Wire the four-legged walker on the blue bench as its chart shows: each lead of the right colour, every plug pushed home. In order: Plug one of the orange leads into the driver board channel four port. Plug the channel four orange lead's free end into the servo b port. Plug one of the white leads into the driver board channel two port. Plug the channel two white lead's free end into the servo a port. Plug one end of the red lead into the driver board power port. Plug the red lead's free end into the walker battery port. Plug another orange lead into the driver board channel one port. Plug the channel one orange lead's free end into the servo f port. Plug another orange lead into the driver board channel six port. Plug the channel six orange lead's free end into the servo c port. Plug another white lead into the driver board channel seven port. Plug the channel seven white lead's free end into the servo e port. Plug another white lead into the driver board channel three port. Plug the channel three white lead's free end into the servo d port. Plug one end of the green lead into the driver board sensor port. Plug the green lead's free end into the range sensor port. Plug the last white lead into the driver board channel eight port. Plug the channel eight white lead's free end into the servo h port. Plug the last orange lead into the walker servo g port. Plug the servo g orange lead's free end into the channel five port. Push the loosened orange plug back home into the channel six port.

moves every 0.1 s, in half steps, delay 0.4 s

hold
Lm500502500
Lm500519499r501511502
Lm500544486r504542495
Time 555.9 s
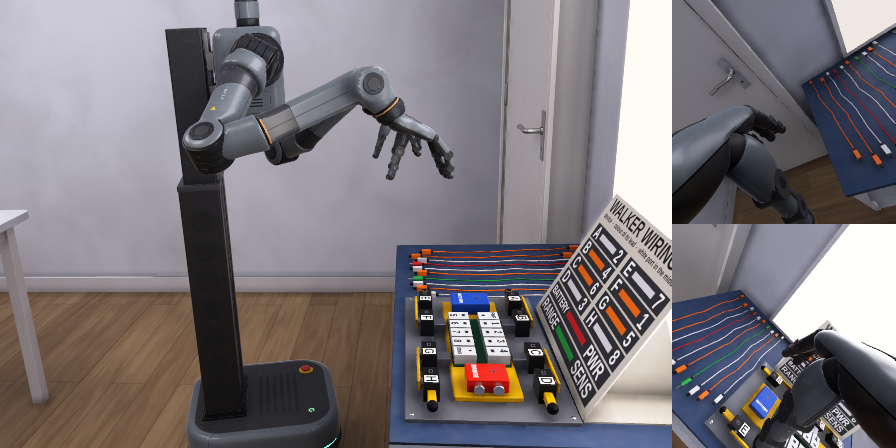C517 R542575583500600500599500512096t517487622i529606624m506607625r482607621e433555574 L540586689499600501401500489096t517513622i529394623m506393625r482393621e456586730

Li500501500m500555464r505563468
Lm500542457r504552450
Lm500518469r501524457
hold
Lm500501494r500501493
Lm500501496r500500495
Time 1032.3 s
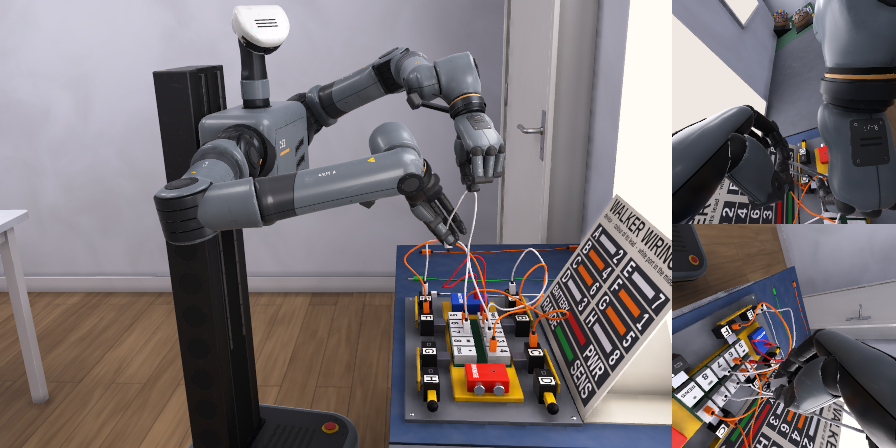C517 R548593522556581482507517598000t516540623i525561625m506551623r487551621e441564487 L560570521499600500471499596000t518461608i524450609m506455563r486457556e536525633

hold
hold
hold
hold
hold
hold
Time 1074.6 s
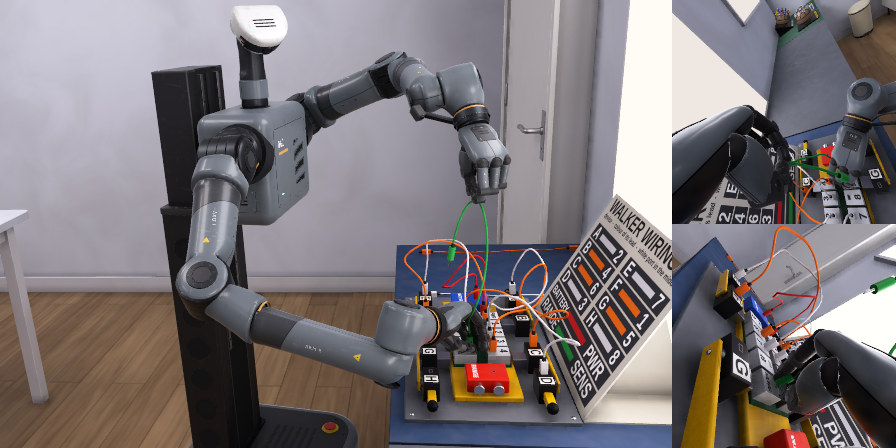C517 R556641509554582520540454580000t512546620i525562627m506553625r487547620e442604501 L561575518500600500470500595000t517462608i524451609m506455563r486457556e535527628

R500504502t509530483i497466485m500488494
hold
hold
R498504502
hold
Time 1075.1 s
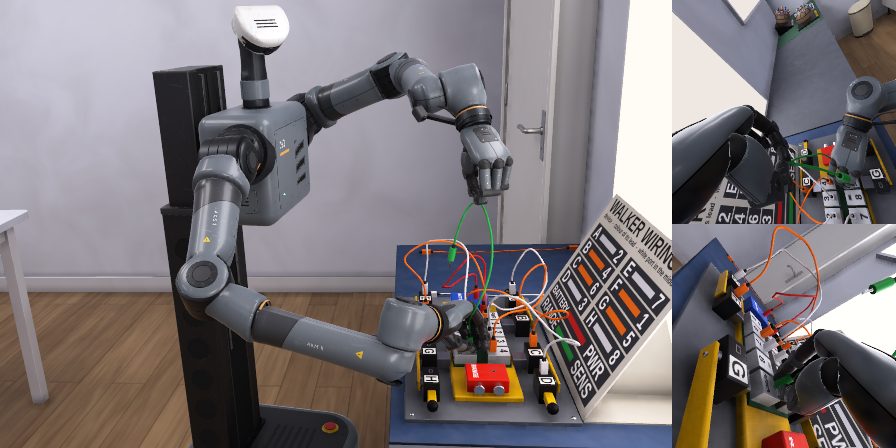C517 R556640509552583520540455580000t513545620i525560627m506551624r487547620e441603501 L562575517500600500470500595000t517462608i524451609m506455563r486457556e535527628

hold
hold
R500500502t508528485i498471488m500490495r500502501
R498502502t506511495i499484493m500501498r499509501
Rt504491501i500502498m500510500r499514501
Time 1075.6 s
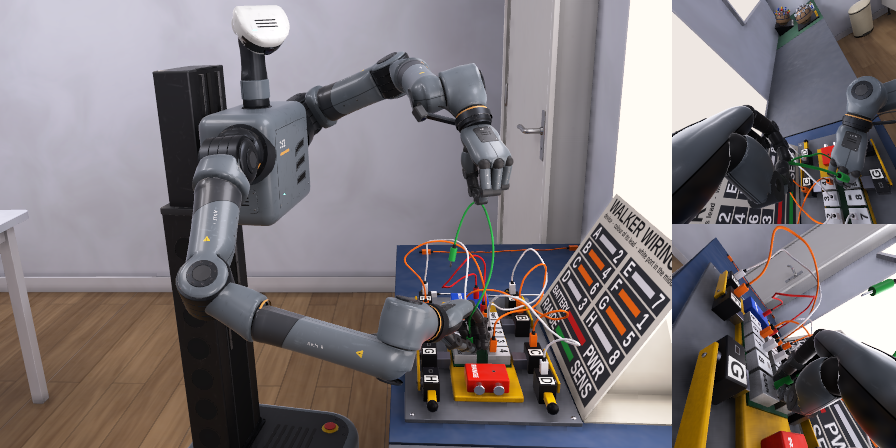C517 R556640509552583520540456580000t513544621i525560627m506551624r487547620e441603500 L562575517500600500470500595000t517462608i524451609m506455563r486457556e535527628

Rt503484502i501509498m500515501r499516500
Rt504481503i501510498m500513501
R496504500498500502500t505481503r499507500
R498504500492500504500t505482503i500502499m500503500r500503500
R498500502486500509500t505482503i500499500
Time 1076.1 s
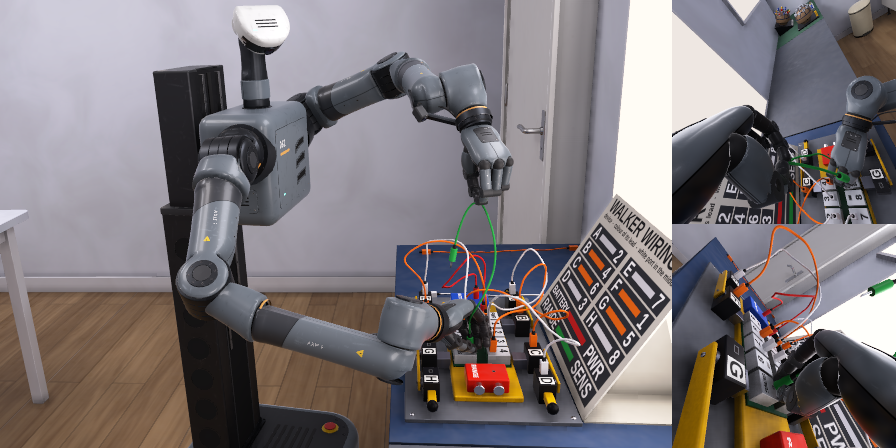C517 R557640509552583519540456580000t513542621i525560626m506554623r487555621e441603500 L562575517500600500470500595000t517462608i524451609m506455563r486457556e535527628

R496498502484498511500t504483503
R498492502486498511500t500495501
R500492502492500506500t498506500
R500496502t497509499
hold
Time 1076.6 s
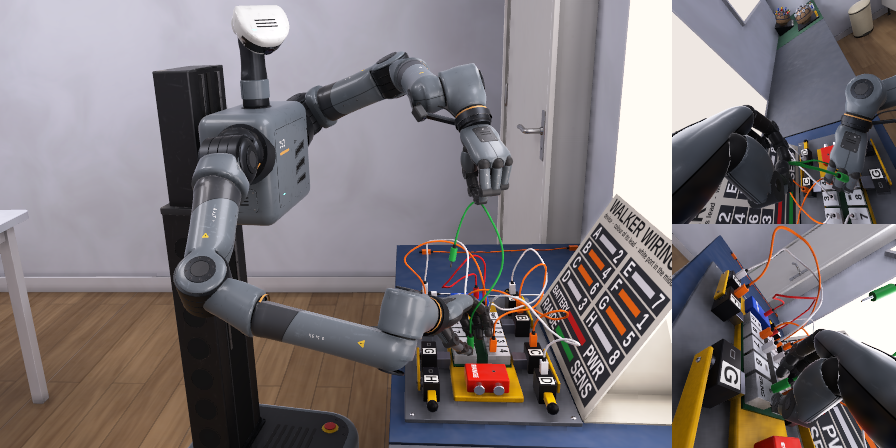C517 R556638509551584516541460582020t517531622i526569624m506567624r486567621e441600499 L562575517500600500470500595000t517462608i524451609m506455563r486457556e535527628

R500500500
hold
L500500502
Rt500501500i500498500m500498500r500497500
R502498500t500504500i500496500m500495500r501494500
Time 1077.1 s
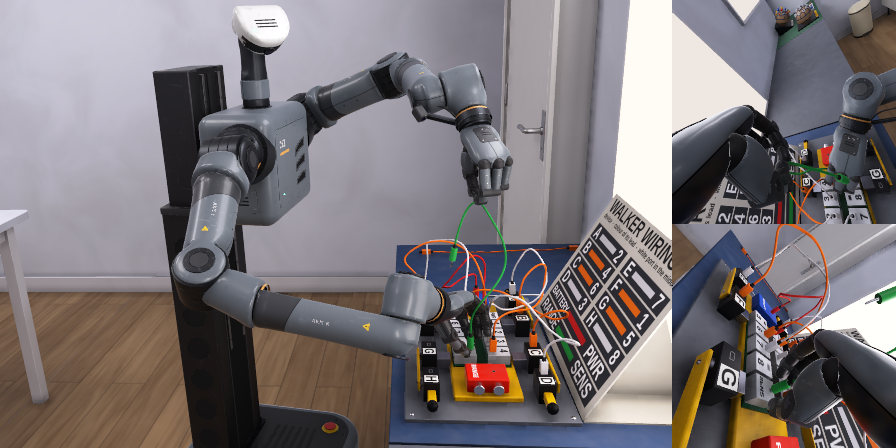C517 R556638509546588509543469585025t517525623i525568624m506567624r486567621e441596496 L562575517500600500470500595000t517462608i524451609m506455563r486457556e535527628

R502496498
Rt500504500i500496500m500495500r501494500
Rt500503500i500496500m500495500r501494500
Rt500503500i500496500m500495500r501494500
R500500500t500503500i500498500m500495500r501494500
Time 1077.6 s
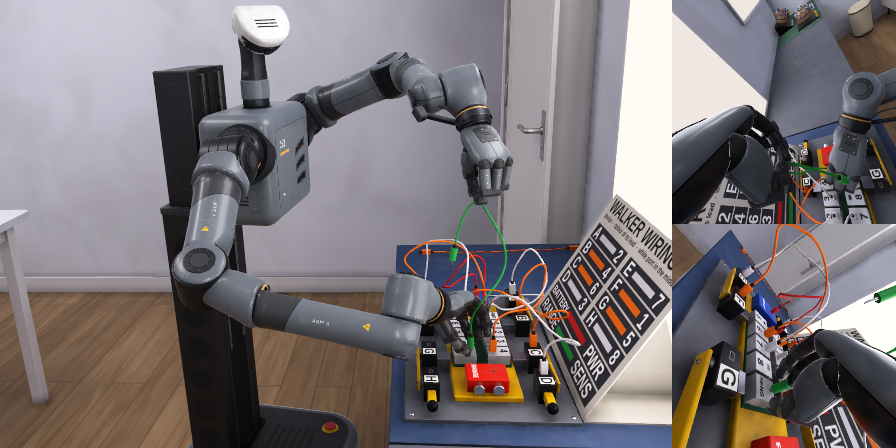C517 R556638509546588509543469585023t517526623i525567624m506566624r486566621e441596496 L562575517500600500470500595000t517462608i524451609m506455563r486457556e535527628

Rt500504500i500501500m500495500r501494499
Rt500504500m500495500r501494499
Rt500504500m500494500r501494500
Rt500504500m500494499
Rt500504500m500494499r500498500
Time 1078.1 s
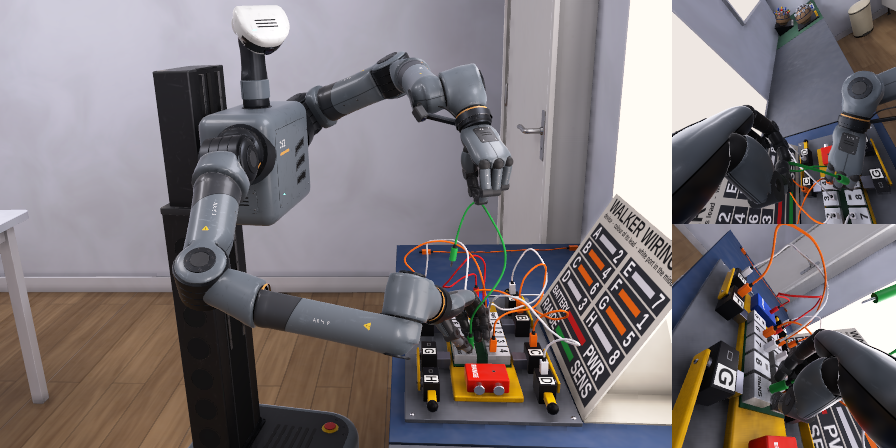C517 R556637509546588509543469585011t517532623i525561625m506558625r487556621e441596496 L562575517500600500470500595000t517462608i524451609m506455563r486457556e535527628

Rt499500500i500499500m500498499r500503500
Rt501514495i499490497m500495497r500502500
Rt504529487i499482494m500491495
Rt505533483i498480492m500489494
R500498500t504526488i499484494m500492496
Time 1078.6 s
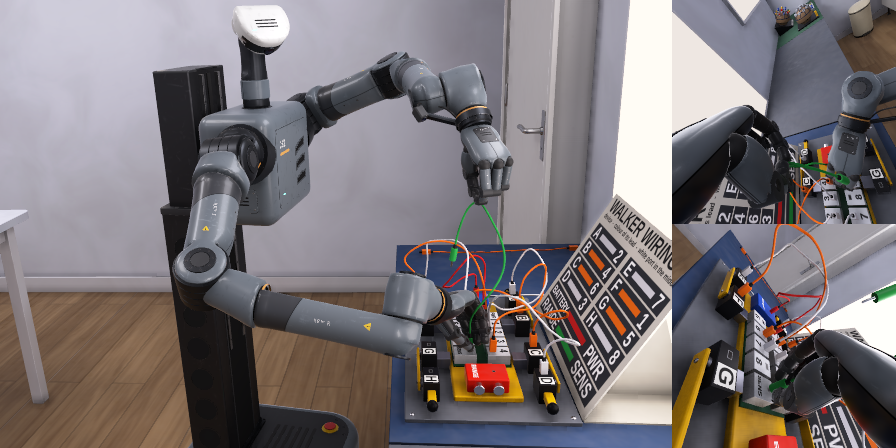C517 R556637509546588509543469585003t517537624i525563625m506551625r487548621e441596496 L562575517500600500470500595000t517462608i524451609m506455563r486457556e535527628

Ri499483494
hold
Rm500492496r500499500
R500496502
hold
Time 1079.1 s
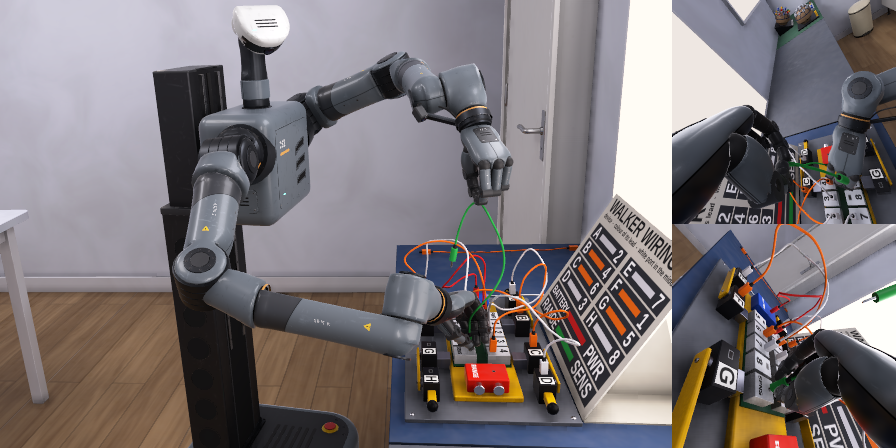C517 R556637509546588509543469585000t516541622i525562625m506548624r487550621e441596496 L562575517500600500470500595000t517462608i524451609m506455563r486457556e535527628

hold
hold
hold
hold
hold
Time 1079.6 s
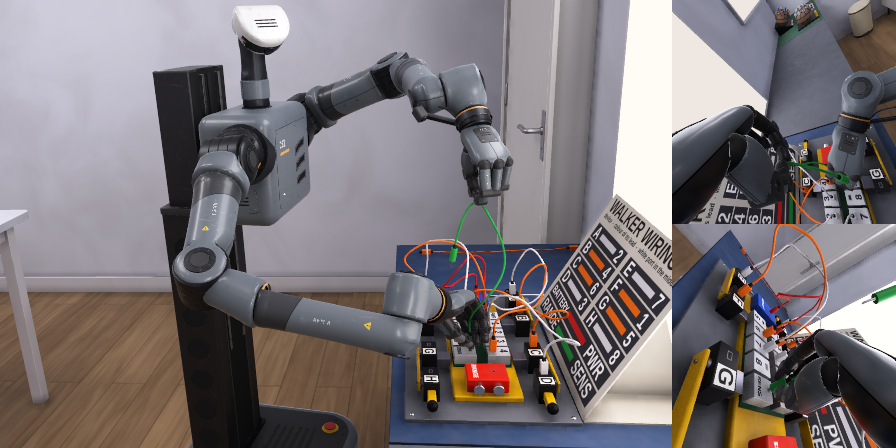C517 R556637509546588509543469585000t516541622i525562625m506548624r487549621e441596496 L562575517500600500470500595000t517462608i524451609m506455563r486457556e535527628

hold
hold
R500498500
R500498498
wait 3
R500502500
R500508502
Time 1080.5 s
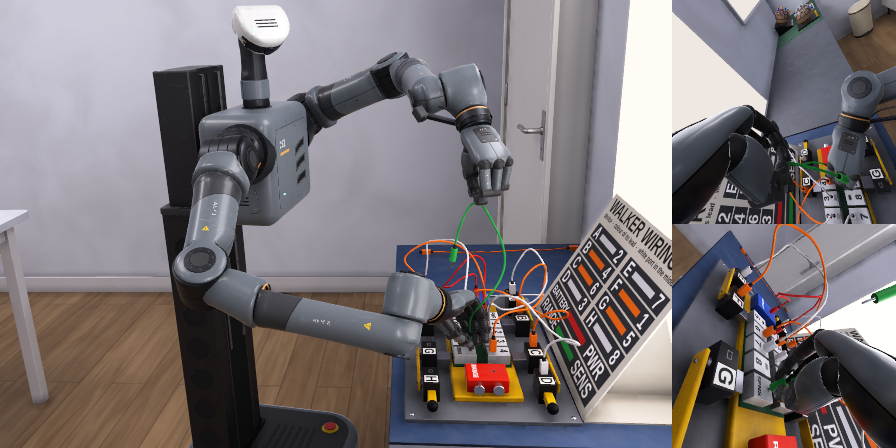C517 R556637509546588509543469585000t516541622i525562625m506548624r487549621e441596496 L562575517500600500470500595000t517462608i524451609m506455563r486457556e535527628

R500512502498500500500
R500516502t505529485i498480492m500491495
R500516502t506532483i498478491m500490494
R500516502t507535480i498476490m500488494 L502502498
R500518502
Rm500488493
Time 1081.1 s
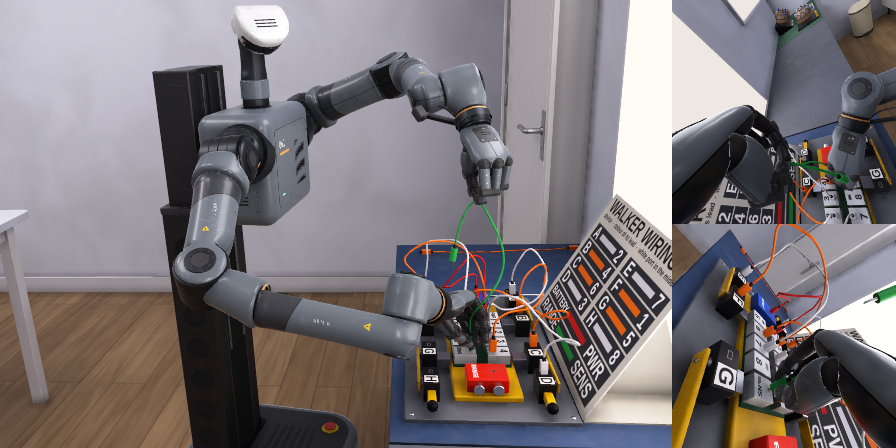C517 R556637509546588509543469585000t516541622i525562625m506548624r487549621e442596496 L562575517500600500470500595000t517462608i524451609m506455563r486457556e535527628

hold
R502518502 L504500500
hold
hold
hold
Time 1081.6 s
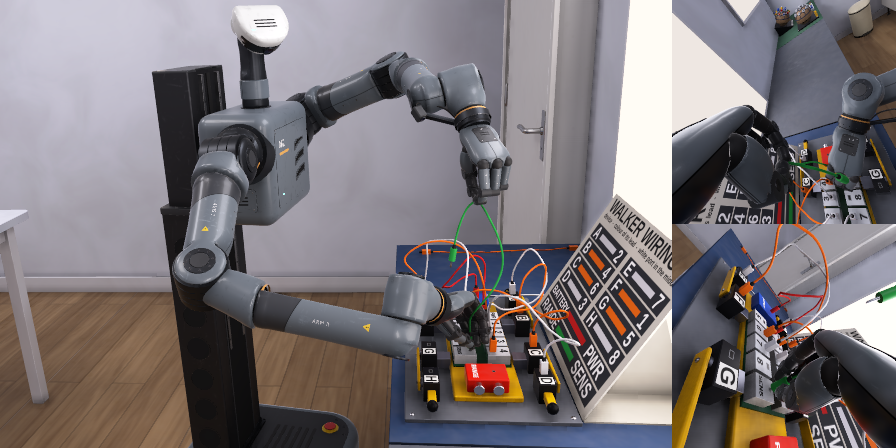C517 R556638509547588509543469585000t515543622i525562625m506549625r487549621e442597496 L562575517500600500470500595000t517462608i524451609m506455563r486457556e535527628

R500522502
R500526502
R500528502
R500528500
R500530500
R500532502
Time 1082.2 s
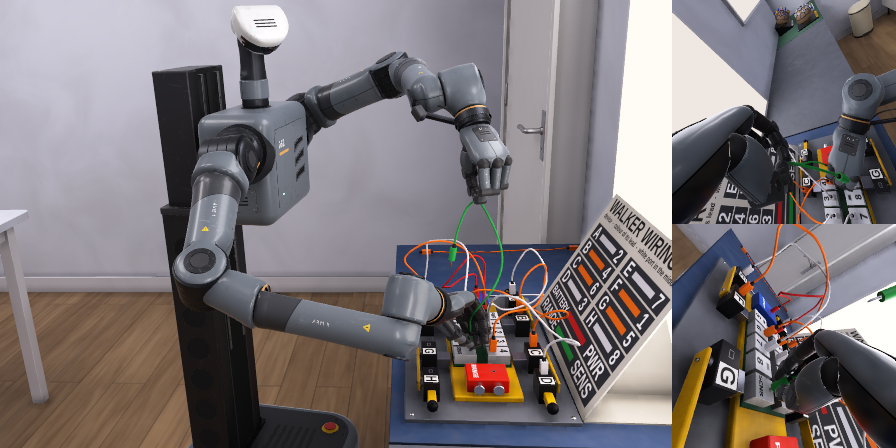C517 R556638509547588509542469585000t515543622i525562625m506549624r487549621e442597496 L562575517500600500470500595000t517462608i524451609m506455563r486457556e535527628

R498532500
hold
L504504496
R500532502
hold
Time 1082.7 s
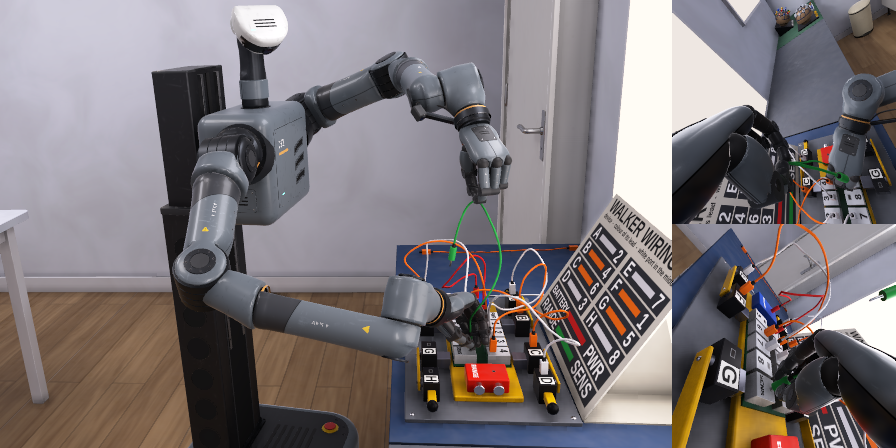C517 R556638509547588509542469585000t514543622i525562625m506549625r487549621e442597497 L562575518500600500470500595000t517462608i524451609m506455563r486457556e535527628

R500534502
hold
hold
hold
R500534500
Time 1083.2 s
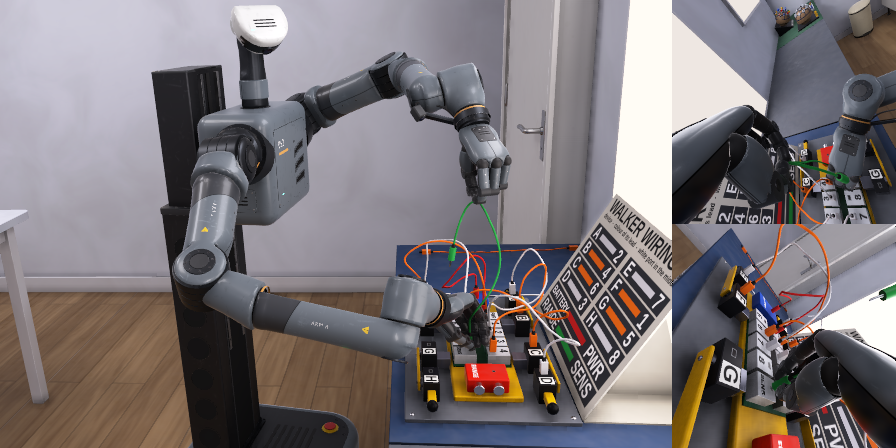C517 R556639509547588509542468585000t514544621i525562625m506550625r487549621e442597497 L562575517500600500470500595000t517462608i524451609m506455563r486457556e535528628

hold
R498534498
R498534498
R498534498
R498534498
R498534498
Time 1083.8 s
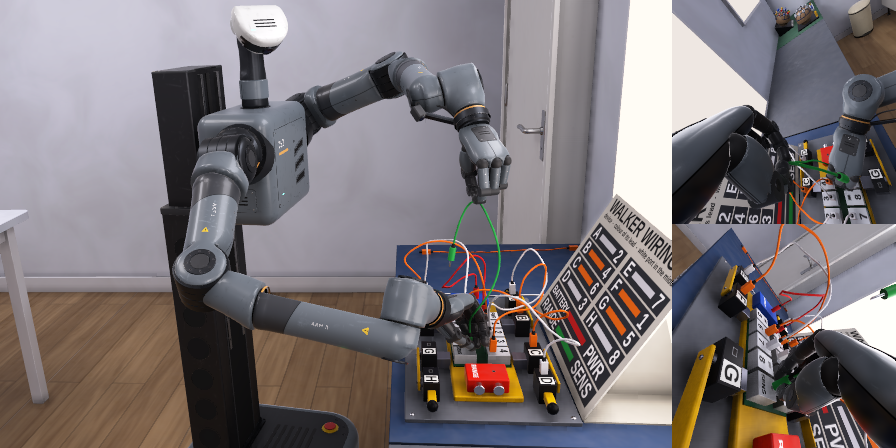C517 R556639509547588509542468585000t514544621i525562625m506550625r487549621e442597497 L562575518500600500470500595000t517462608i524451609m506455563r486457556e535528628

hold
R500530500
R498530500
R498532500
hold
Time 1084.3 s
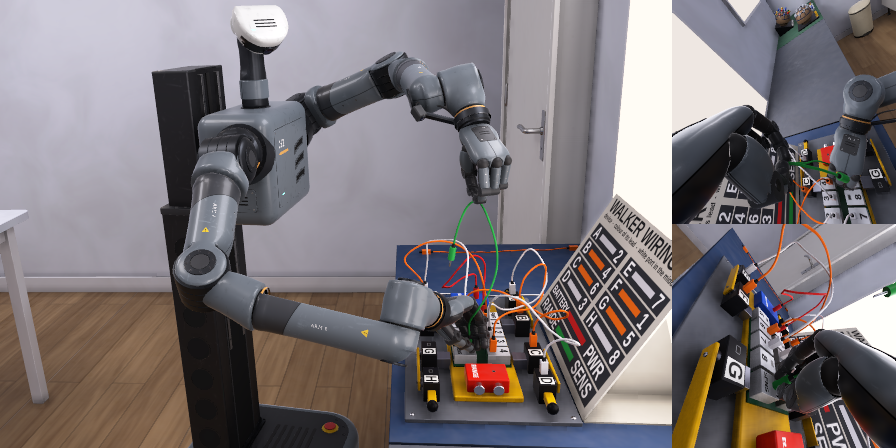C517 R556640509547588509542468585000t514545621i525563625m506550625r487549621e442598497 L562575518500600500470500595000t517462608i524451609m506455563r486457556e535528628

R498534498
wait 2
R502504498t508530483i498474489
R500506500t506519490i498481492m500494495r500505500
Rt503497500i500495498m500510501r499514501
Rt502480502i501505499m500521502r498518500
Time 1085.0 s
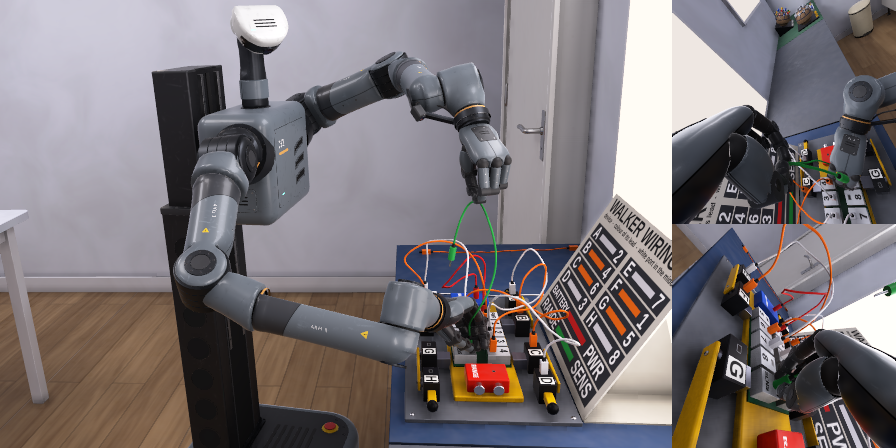C517 R556640508547588509542468585000t514545621i525563625m506550625r487549621e442598497 L562575518500600500470500595000t517462608i524451609m506455563r486457556e535527628

Rt502478502i501506499m500517500r499513500
R496506500t503476503i501507500m500511499r499509500
R490494498t502478503i500504500r499508500
R482472503t500495501i500501500r499508500
R472450505498498500500t499503500r500504500
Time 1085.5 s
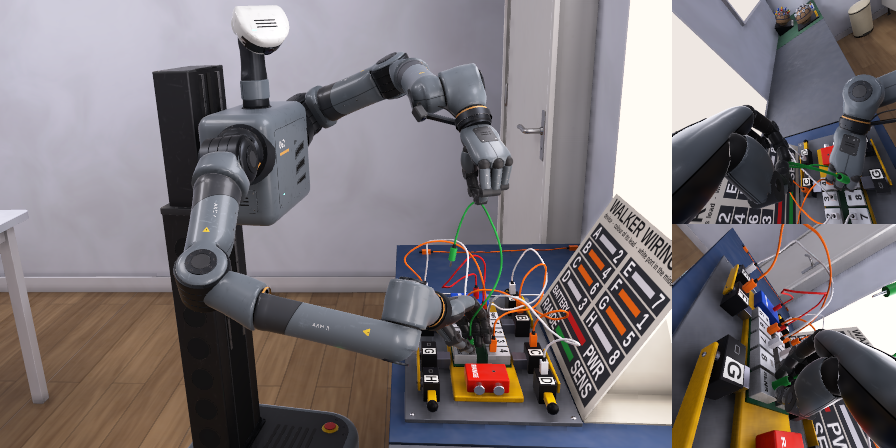C517 R556640509546588509542469585009t515539621i525566625m506564626r486562621e442597497 L562575517500600500470500595000t517462608i524451609m506455563r486457556e535528628

R460438504494496500500r500499500
R446436500484494501500t500504500r500498500
R434436498476492501500
R440426506474490499500t500501500
R454416514472488499500e458432494
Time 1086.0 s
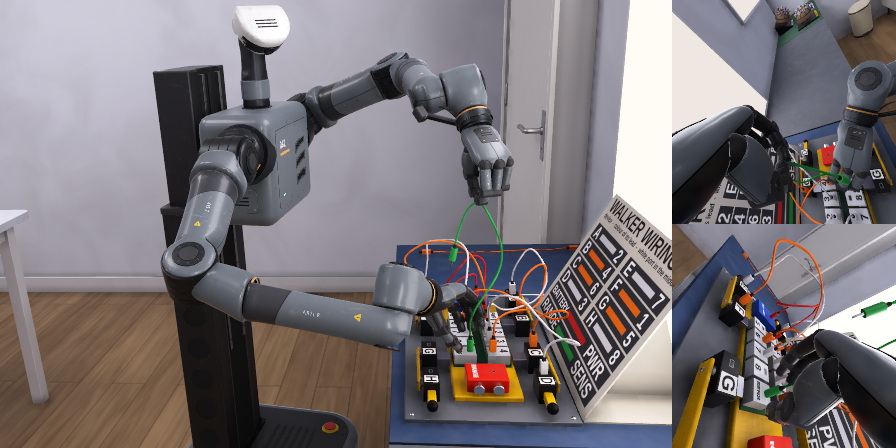C517 R551632509546588508542470586033t517521624i526571624m506570625r485572621e437593495 L562575517500600500470500595000t517462608i524451609m506455563r486457556e535528628

R473410521474490501500
R489408526476490501500
R503410534476490501500
R514418542474492501500
R520434545476492501500
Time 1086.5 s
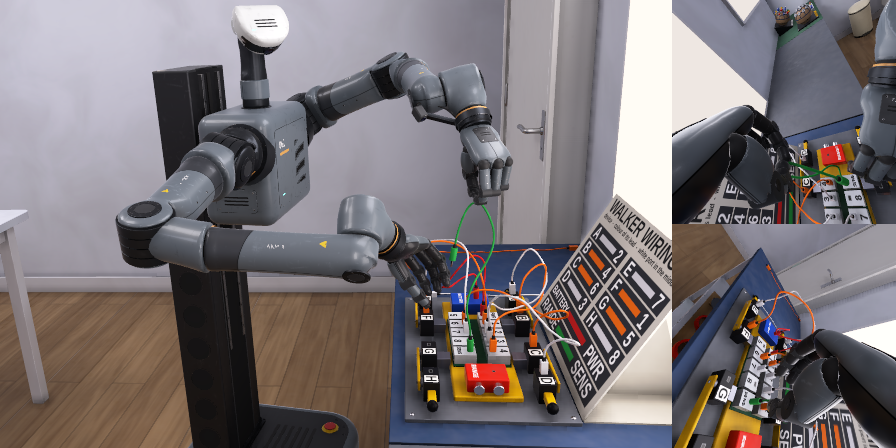C517 R536611510547588491535491593030t517524624i526571624m506570625r485570621e423575492 L562575517500600500470500595000t517462608i524451609m506455563r486457556e535527628

R524450547480492501500
R523466539484494499500
R517476527488496498500
R509486514
R502496506498498500500
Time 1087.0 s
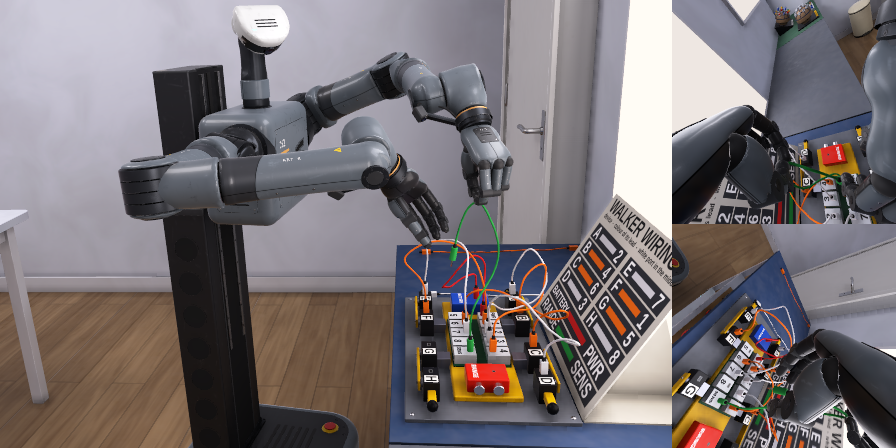C517 R539589519548584474527514595030t517524624i526571624m506570625r485570621e427555489 L562575517500600500470500595000t517462608i524451609m506455563r486457556e535527628

hold
hold
hold
R500500500
hold
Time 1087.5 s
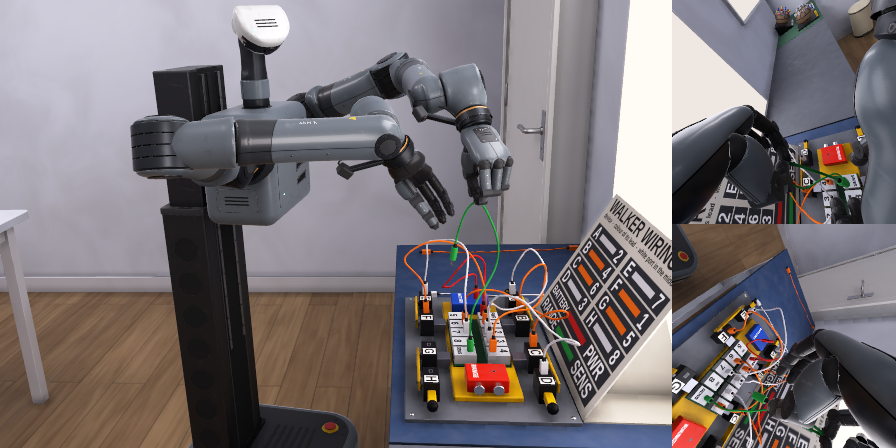C517 R542585524549582469525522594030t517524624i526571624m506570625r485570621e433540491 L562575517500600500470500595000t517462608i524451609m506455563r486457556e535527628

R500502500
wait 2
R498500500
hold
R506508496502500500500t500499500
R520522491504498498500
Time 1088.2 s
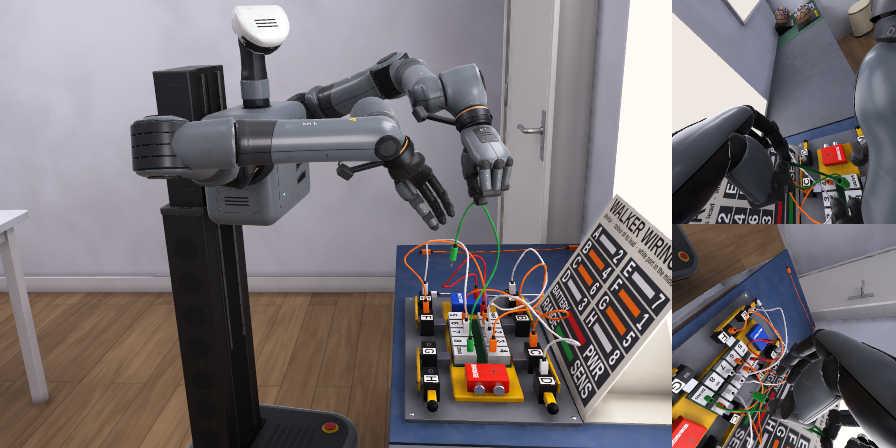C517 R542585524549582469525521595030t517524624i526571624m506570625r485570621e433540491 L562575517500600500470500595000t517462608i524451609m506455563r486457556e535527628

R528534487504498498500
R529540483
R527538483
R522534487
R514522491
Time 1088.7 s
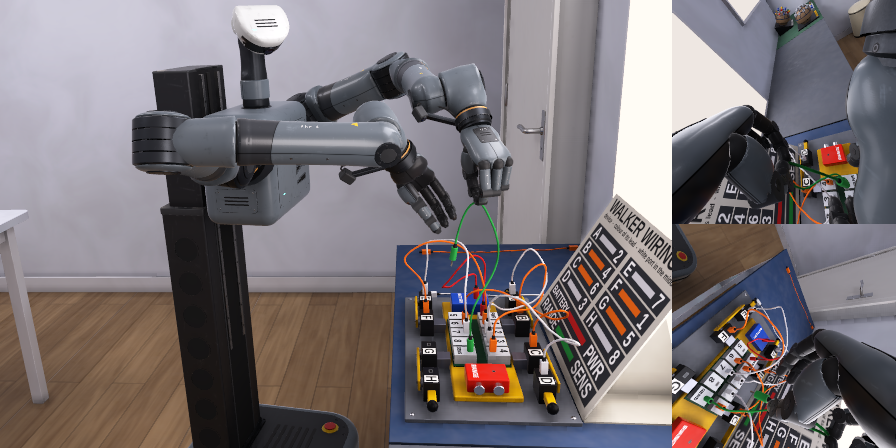C517 R543588523549582471524520595031t517523624i526571624m506570625r485570621e434536492 L562575517500600500470500595000t517462608i524451609m506455563r486457556e535527628

R504508498502500498500
hold
R500498502
hold
hold
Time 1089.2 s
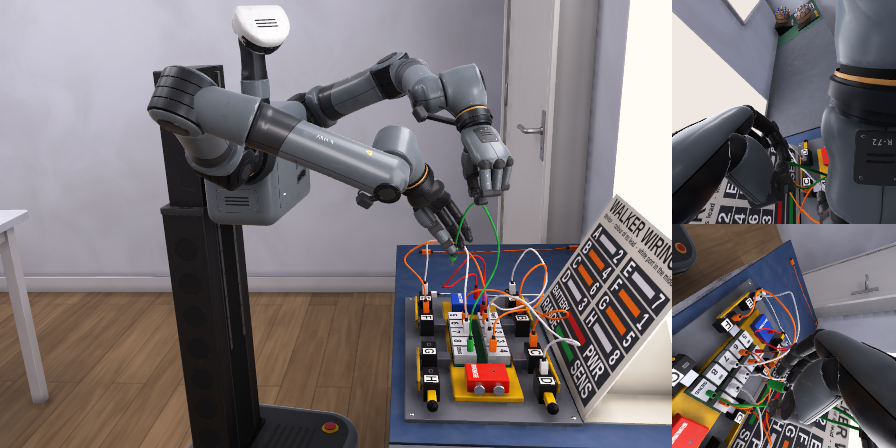C517 R549596519549582471524519595031t517523624i526570624m506570625r485570621e442523497 L562575517500600500470500595000t517462608i524451609m506455563r486457556e535527628

Rt500505500i500496500m500495500r500495500
hold
Rt500505500i500496500m500495500r500495500
Rt500505500i500496500m500495500r500495500
Rt500505500i500496500m500495500r500495500
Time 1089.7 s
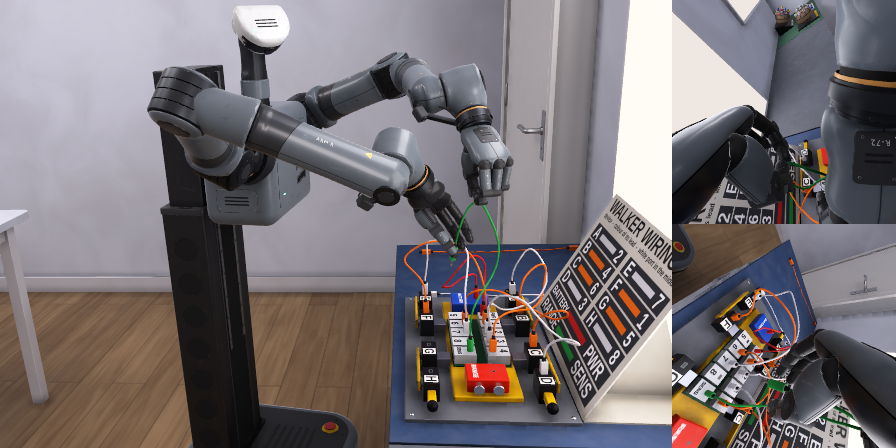C517 R550597519550582472524518595031t517523624i526570624m506570625r485570621e441524497 L562575517500600500470500595000t517462608i524451609m506455563r486457556e535527628

Rt500505500i500496500m500495500r500495500
Rt500505500i500496500m500495500r500495500
Rt500505500i500496500m500495500r500495500
Rt500505500i500496500m500495500r500495500
Rt500500499i500495500m500495500r500495500
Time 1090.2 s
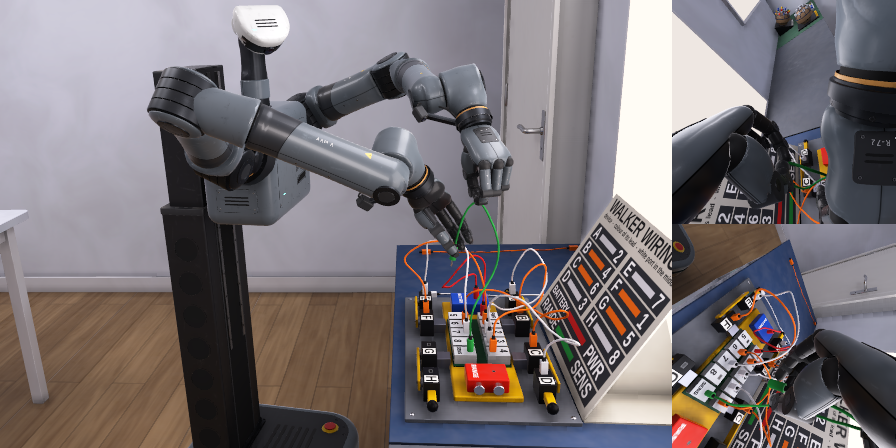C517 R550597519550582472524518595015t517531624i525564624m506562625r486562621e441524497 L562575517500600500470500595000t517462608i524451609m506455563r486457556e535527628

Rt500507498i500497499m500498499
Rt502519493i499491497m500496497
Rt504531487i499487494m500493496
Rt504531486i499484493m500491495
Ri499482492m500489494r500499500
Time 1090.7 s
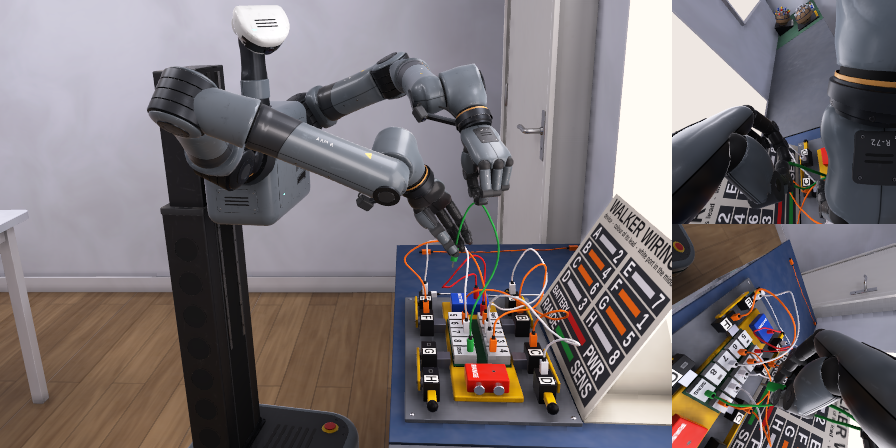C517 R550597519550582472524518595007t517534624i525559625m506556625r487554621e441524497 L562575517500600500470500595000t517462608i524451609m506455563r486457556e535527628

Rt505527487m500488494
hold
hold
hold
hold
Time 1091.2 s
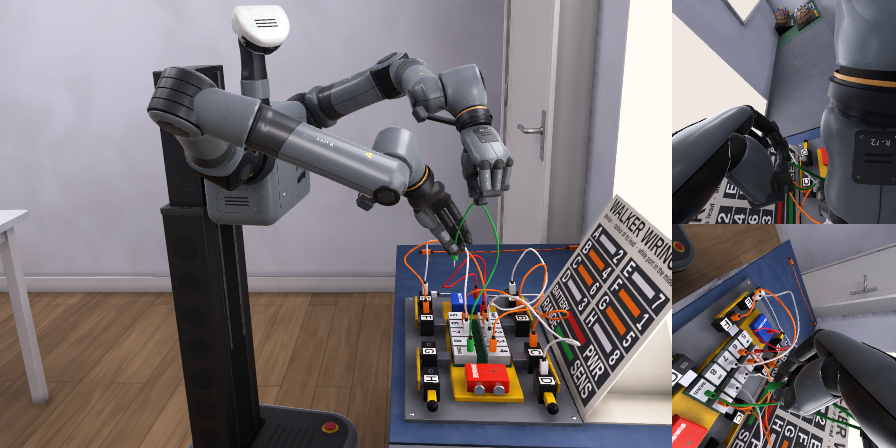C517 R550597519550582472524518595002t516540623i525559625m506557625r487553621e441524497 L562576517500600500470500595000t517462608i524451609m506455563r486457556e535527628

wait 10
Rt503515494i499489496m500493497
Rt500501500i500499500m500499500
R498500500t500499500i500501500m500501500r500501500
Rt500499500i500502500m500502500r500502500
Rt500499499m500502499r500503500
Rt500499500i500502500m500503500r500504500
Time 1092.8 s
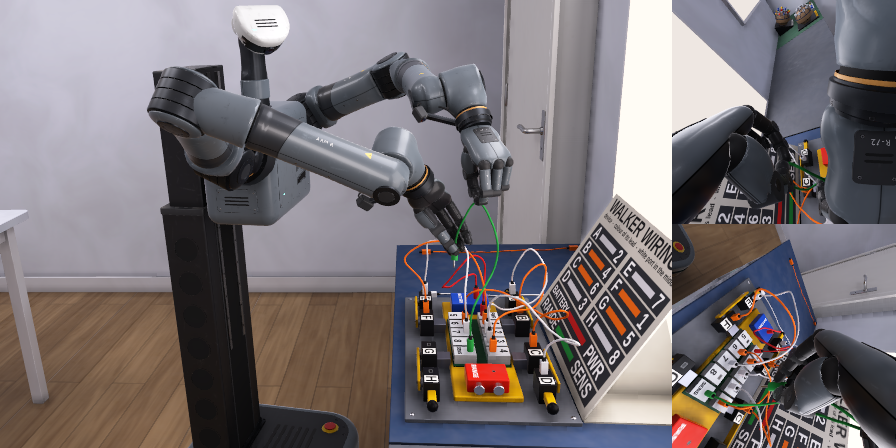C517 R550597519550582472524518595003t516539623i525560625m506557625r487552621e441524497 L562576517500600500470500595000t517462608i524451609m506455563r486457556e535527628

Rt500491500i501508500m500508500r499511500
Rt501485500i501512499m500512499r499516500
Rt501488500i501509499m500509499
Ri500502500m500504500
hold
